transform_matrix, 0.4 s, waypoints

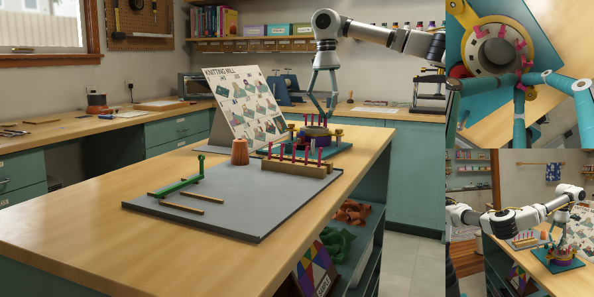R 487 -563 114, -7 2 -100, -98 -16 7, 3, tips 0 -9 199, 7 4 199, -7 3 200. Camera 278 780 311, 39 -89 -23, -92 -39 -1
matrix: 0.162 -0.984 -0.070 0.487 -0.986 -0.164 0.024 -0.563 -0.035 0.065 -0.997 0.114; gripper: 0.003; thumb: 0.000 -0.009 0.199; index: 0.007 0.004 0.199; middle: -0.007 0.003 0.200

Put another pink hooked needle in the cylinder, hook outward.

matrix: 0.162 -0.984 -0.070 0.487 -0.986 -0.164 0.024 -0.562 -0.035 0.065 -0.997 0.103; gripper: 0.000; thumb: 0.000 -0.003 0.197; index: -0.002 0.000 0.196; middle: 0.003 -0.001 0.196
